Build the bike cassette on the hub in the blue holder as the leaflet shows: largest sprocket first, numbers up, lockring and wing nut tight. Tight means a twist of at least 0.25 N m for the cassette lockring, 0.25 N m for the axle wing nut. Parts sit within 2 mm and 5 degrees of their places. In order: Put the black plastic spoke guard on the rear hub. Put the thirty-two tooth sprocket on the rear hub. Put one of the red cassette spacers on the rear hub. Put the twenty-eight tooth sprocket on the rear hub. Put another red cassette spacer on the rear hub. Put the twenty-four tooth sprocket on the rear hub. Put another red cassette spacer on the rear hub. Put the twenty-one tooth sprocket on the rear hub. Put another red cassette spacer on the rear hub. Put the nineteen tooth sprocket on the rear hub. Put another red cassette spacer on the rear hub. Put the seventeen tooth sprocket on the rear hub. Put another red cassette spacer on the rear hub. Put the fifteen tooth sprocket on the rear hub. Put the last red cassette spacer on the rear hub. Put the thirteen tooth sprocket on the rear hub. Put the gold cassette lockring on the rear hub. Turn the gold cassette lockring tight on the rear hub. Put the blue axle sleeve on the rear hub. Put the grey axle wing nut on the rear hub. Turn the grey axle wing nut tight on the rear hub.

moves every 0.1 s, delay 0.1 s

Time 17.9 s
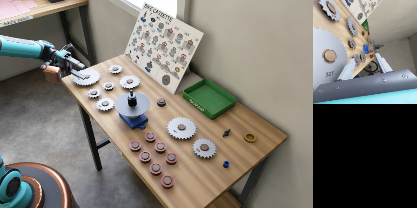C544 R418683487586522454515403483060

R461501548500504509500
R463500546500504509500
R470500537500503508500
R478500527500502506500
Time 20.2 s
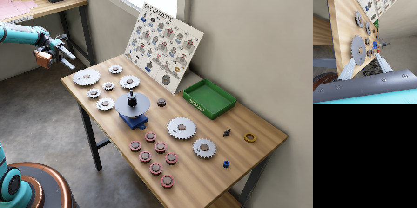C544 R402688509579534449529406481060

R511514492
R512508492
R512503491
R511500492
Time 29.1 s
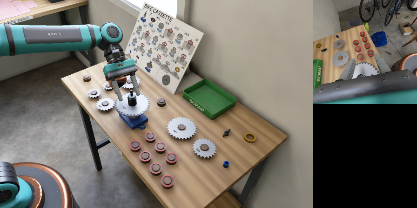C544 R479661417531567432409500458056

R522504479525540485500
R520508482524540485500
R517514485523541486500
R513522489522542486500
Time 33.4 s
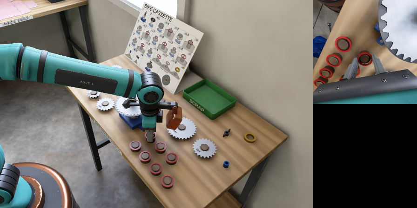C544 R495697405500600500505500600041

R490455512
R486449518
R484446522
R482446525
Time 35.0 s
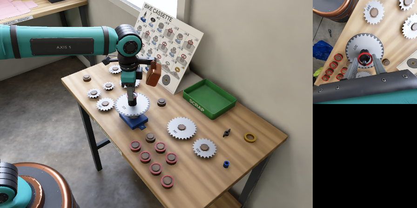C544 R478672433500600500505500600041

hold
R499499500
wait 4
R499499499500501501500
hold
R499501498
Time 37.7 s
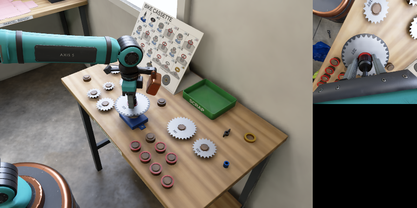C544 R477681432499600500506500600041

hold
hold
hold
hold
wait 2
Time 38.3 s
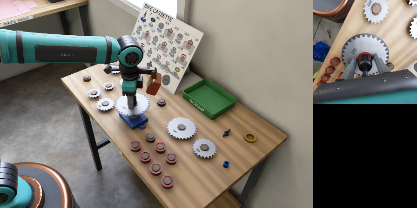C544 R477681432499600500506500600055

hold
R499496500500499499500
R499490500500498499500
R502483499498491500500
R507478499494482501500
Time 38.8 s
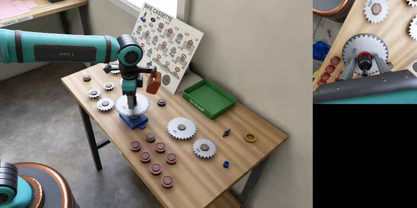C544 R478679432500600500504500600055

R512478499490470502525
R517481499488461502500
R519483498486455503500
R521485498485452505500
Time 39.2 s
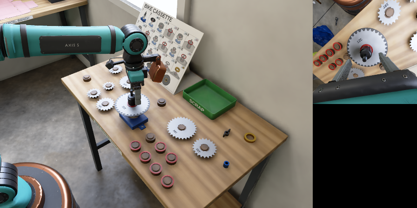C544 R482672432500599488467511594080

R520484498484452507500
R521484499484453508500
R520484498484454510500
R521484499484454512500
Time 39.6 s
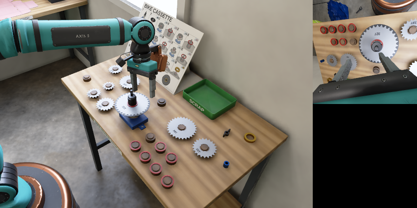C544 R490667431504596471421521557080

R521488499483454513500
R520493499482455515500
R518500498481456516500
R517507499480457517500
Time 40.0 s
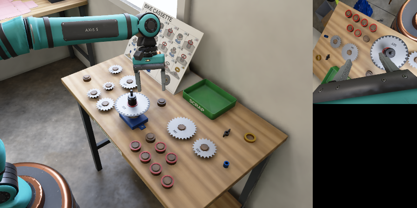C544 R498664431509589455401511502080

R517513499480458519500
R517515499479458520500
R516515499479459522500
R516515499478460522500
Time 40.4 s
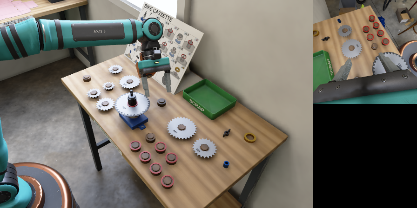C544 R504669430517579441414483453080

R516515499477462523500
R517515500476463524500
R517515500475464526500
R517515501475465527500
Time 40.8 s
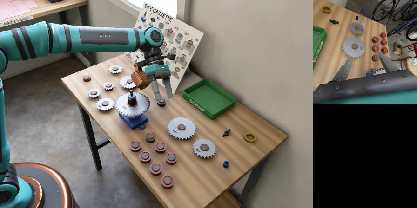C544 R510674430525567430453446430080

R516515500474467527500
R516514500474469527500
R514512500476474523500
R511508500480480517500
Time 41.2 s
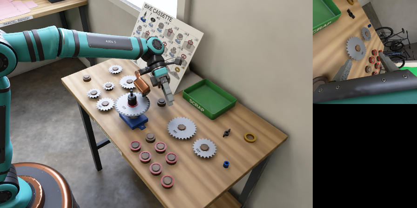C544 R517680430535554424503418443080

R506505501487488510500
R502501501493494504500
hold
R499498500
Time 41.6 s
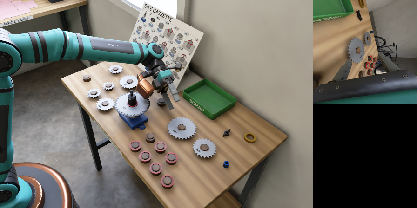C544 R519682430539548421521412458080

R499499500500500500500
R499499500
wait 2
R499501499
R500504498
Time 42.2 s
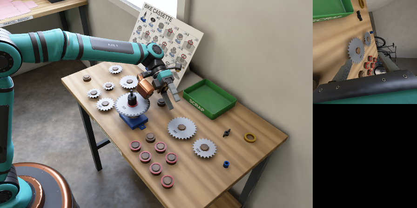C544 R519682430540547421522412458080

R501510496
R502514494
R503517492500500499500
R505519490
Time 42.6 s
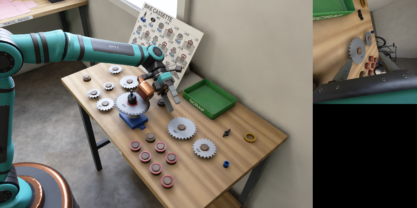C544 R520685429539547421522412458080

R507519487
R510518484
R512515481
R513512480
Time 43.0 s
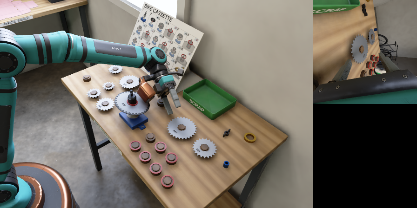C544 R519688428534551421528414457080

R513510480
R512510483499496487460
R509508487499496487460
R507507489499495487460
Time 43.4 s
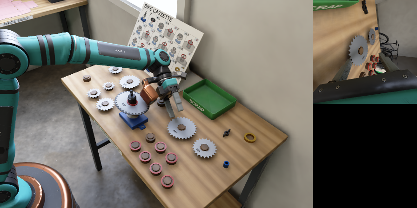C544 R522689424531552420529415456077

R506507491498495488460
R503506493498496488463
R502505494
R501504494
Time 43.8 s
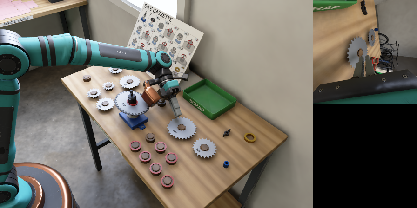C544 R523690423532551420528415456000

R501499494
R501492494498496489500
R501476495496496488500
R500460495494495489500
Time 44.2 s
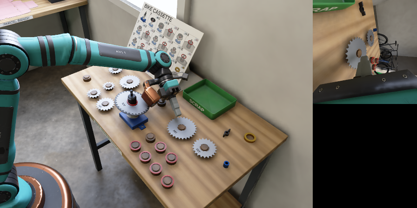C544 R523688422534550420525413457000

R497445498492496490500
R493440501491497492500
R482450507490499492500
R468464512489500493500
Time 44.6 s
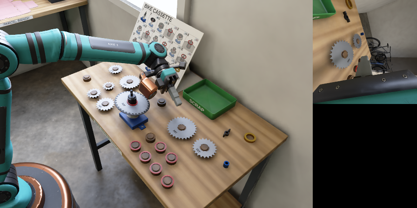C544 R522671422541539417518408466000

R453478519488500493500
R444487522488500494500
R439491523489500494500
R438493523489500494500
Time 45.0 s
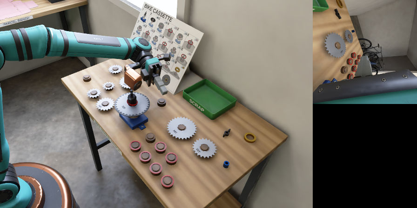C544 R507663428544524413511403479000

R438494523489501494500
R439495524489501495500
R442497522490501495500
R448501520491501496500
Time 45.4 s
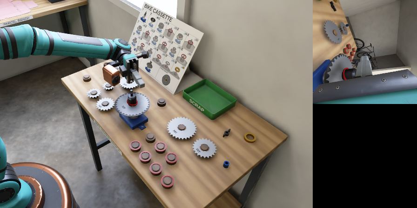C544 R486662437545509411504400492000

R462511514493501497500
R477520509496501498500
R489523503
R496519500
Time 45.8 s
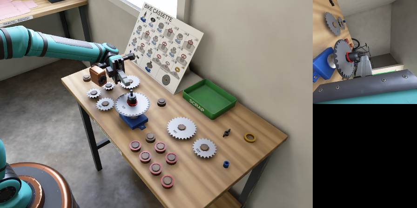C544 R473666442546500411500400500000

R498510499
hold
hold
hold
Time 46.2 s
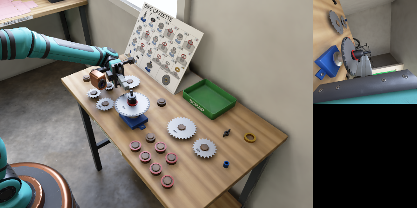C544 R473670442545500411500400500000

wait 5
R500500499
hold
hold
hold
R499499497499494500500
R498499495499487500500
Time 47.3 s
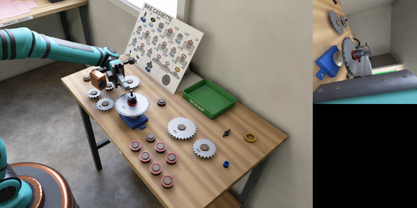C544 R473670442545500411500400500000

R497500491500478500500
R496500489500471500500
R497501488500467500500
R497502488500465500500
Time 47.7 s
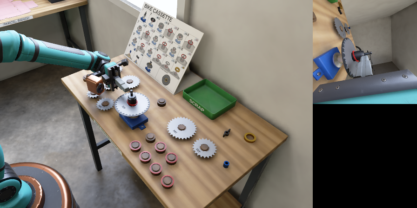C544 R472671439563500422500400500000

R500502489500464501500
R502503489500464501500
R502504490500467501500
R501506492500472501500
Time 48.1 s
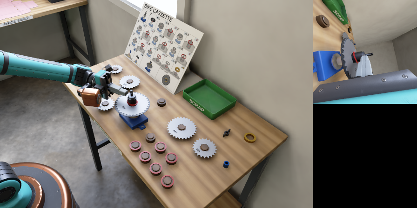C544 R473671435589499455500400501000

R500507495500481501500
R500508498500489500500
R500508499
R500508499
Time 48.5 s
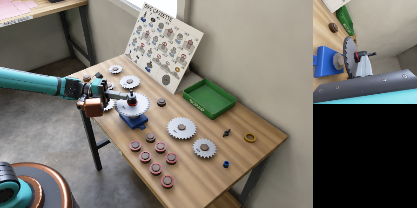C544 R473674433598500479500400501000

R499506499
R499504499
hold
hold
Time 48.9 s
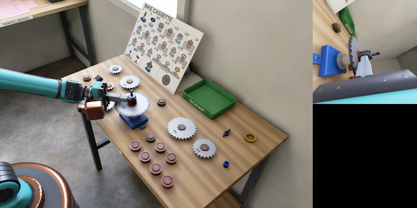C544 R473677433598500481500400501000

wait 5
R496496500501500500500
R493491501
R488482501501501501500
R486473501501503501500
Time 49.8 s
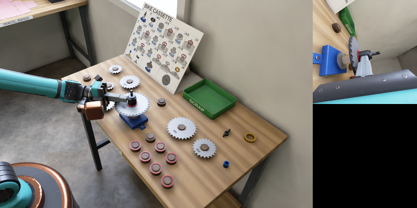C544 R472676433598500481500400500000

R488459500502507502500
R492448499503510503540
R496440497504513503540
R500439496505514502540
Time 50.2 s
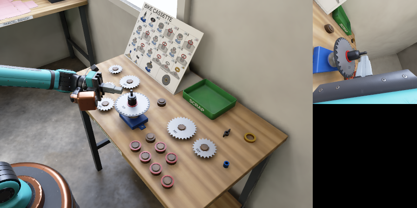C544 R469664434597502474502400498000

R510447496505515502540
R524460497505515503540
R541477497505515504500
R553490497505515504500
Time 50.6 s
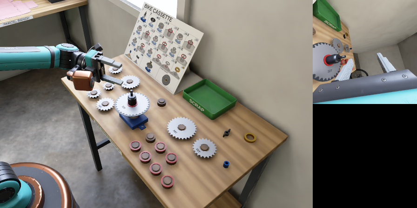C544 R471645432590508458505400492079

R561498497504515505500
R563501497504515505500
R563501497505515505500
R562501497505514505500
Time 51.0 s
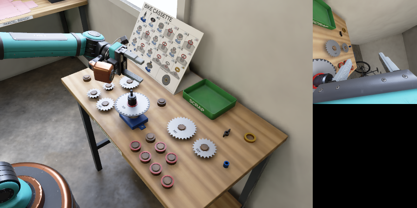C544 R492643432581516443509402485080

R560503498505514506500
R555507498505513507500
R542520499506513507500
R528535498506513507500
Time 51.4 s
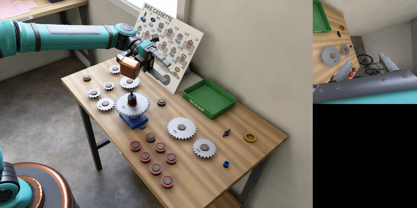C544 R513645431568526431513404477080

R512550499506513507500
R502560499506512508500
R497564499506512508500
R495562499506511508500
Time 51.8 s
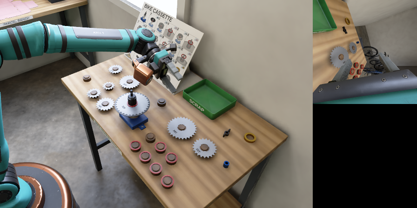C544 R521661430554537424517407467080

R496552499505509507500
R496537500504506505500
R497519500502503503500
hold
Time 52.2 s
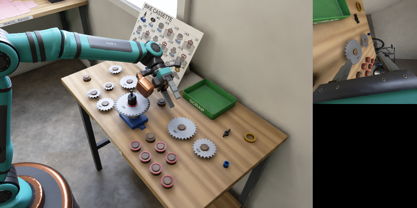C544 R520680430542546421521411459080

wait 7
R498498500
hold
hold
R502495501500501500500
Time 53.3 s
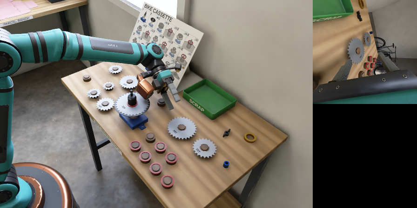C544 R519682430540547421521412458080

R506490503501501500500
R512483504503503500500
R513478505506506499500
R510476503512514497500
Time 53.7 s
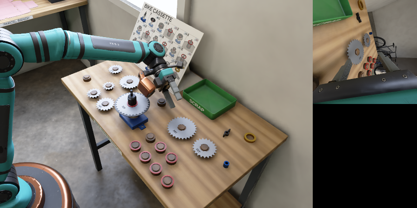C544 R521680431539548421521412457080

R504478502518521495500
R499483496522529493500
R496488491523533491500
R496495485523535491500
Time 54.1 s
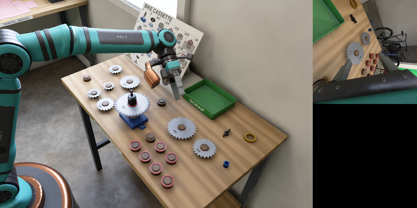C544 R524673432525561424505421439080

R496500482522537491500
R497501480521538492500
R497501480520539493500
R497501480519539494500
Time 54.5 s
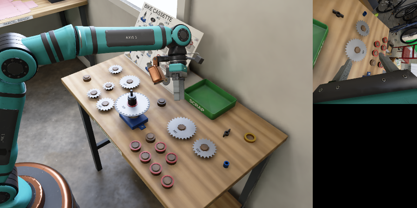C544 R523672426501578438466442426080

R497501480518540495500
R497501481517540497500
R498500481516541498500
R499500482515541499500
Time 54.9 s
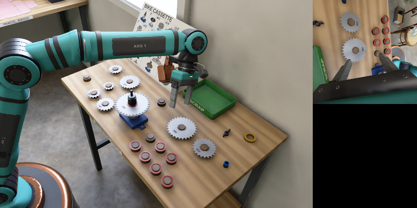C544 R523673419482590461430461441080

R499499482514542500500
R499498482514541502500
R499498482514541504500
R500498482513541505500
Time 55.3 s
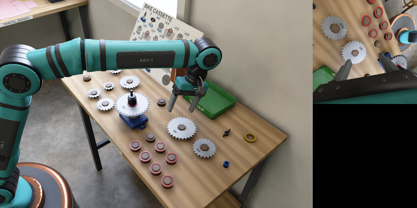C544 R523673413470595490408468477080

R501498482513541507500
R501497482513541508500
R502497482513541510500
R502497482513540511500
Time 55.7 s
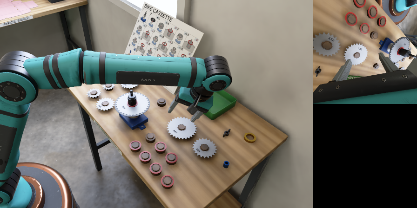C544 R523673407466591522410461519080

R503497483514539513500
R502499486515538514500
R502504490515538516500
R502510497516537517500
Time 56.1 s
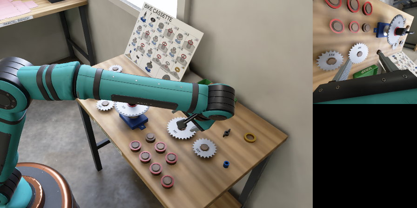C544 R525673401471580552434444550080

R502515501517536518500
R502518503518534518500
R502518503517531518500
R502514503515524514500
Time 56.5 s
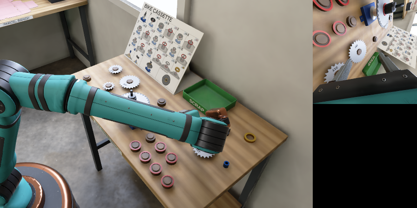C544 R526677400482564574468425557080

R501509502512517510500
R500504501507510505500
hold
hold
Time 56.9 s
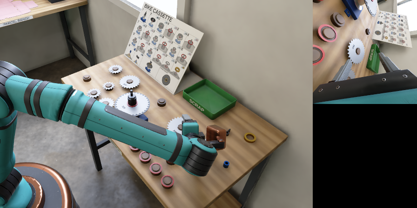C544 R527682401496547588499412547080

hold
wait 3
R499502501500499499500
R499506503
R499513505
